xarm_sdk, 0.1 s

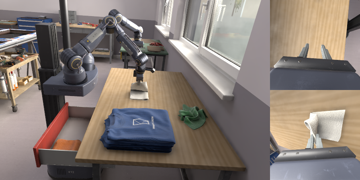R 503 -68 902, 0 42 -91, -2 -91 -42, 7. L 489 377 1011, -1 -42 -91, -100 2 0, 43. Base. Camera 425 -1348 1421, 4 91 -41, 100 -1 7
right.set_servo_cartesian([502.6, -67.7, 902.3, -155.0, 0.3, -1.1])
right.set_gripper_position(58)
left.set_servo_cartesian([488.7, 377.0, 1010.8, -179.9, -24.9, -91.2])
left.set_gripper_position(333)
base.move(0.0, 0.0, 0.0)

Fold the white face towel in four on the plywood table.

right.set_servo_cartesian([502.9, -88.5, 891.8, -151.3, 0.0, -1.1])
right.set_gripper_position(53)
left.set_servo_cartesian([488.9, 376.9, 1010.9, -179.9, -24.8, -91.2])
base.move(0.1, 0.0, 0.0)
